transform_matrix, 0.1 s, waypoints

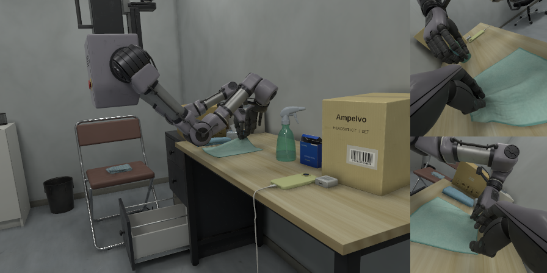R 555 -106 861, -3 19 -98, 25 95 18, 28, tips 15 26 125, 22 69 126, 5 68 125, -13 69 122, -33 70 109. L 571 17 803, -4 0 -100, -5 100 0, 0, tips 14 -37 125, 21 -52 126, 5 -51 126, -11 -47 122, -28 -48 110. Base. Camera -151 -1296 1108, 37 91 -19, 92 -39 -6
right matrix: -0.968 0.248 -0.029 0.555 0.238 0.952 0.191 -0.106 0.075 0.177 -0.981 0.861; gripper: 0.028; thumb: 0.015 0.026 0.125; index: 0.022 0.069 0.126; middle: 0.005 0.068 0.125; ring: -0.013 0.069 0.122; little: -0.033 0.070 0.109
left matrix: -0.998 -0.055 -0.039 0.571 -0.055 0.999 0.000 0.017 0.039 0.002 -0.999 0.803; gripper: 0.000; thumb: 0.014 -0.037 0.125; index: 0.021 -0.052 0.126; middle: 0.005 -0.051 0.126; ring: -0.011 -0.047 0.122; little: -0.028 -0.048 0.110
base: 0.000 0.000 0.000

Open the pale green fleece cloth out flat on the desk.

right matrix: -0.968 0.248 -0.029 0.555 0.238 0.952 0.191 -0.106 0.075 0.178 -0.981 0.860; index: 0.023 0.069 0.126
left matrix: -0.998 -0.058 -0.035 0.571 -0.058 0.998 -0.001 0.015 0.035 0.001 -0.999 0.794; thumb: 0.016 -0.055 0.118; index: 0.020 -0.042 0.122; middle: 0.005 -0.046 0.123; ring: -0.011 -0.046 0.122; little: -0.028 -0.048 0.109
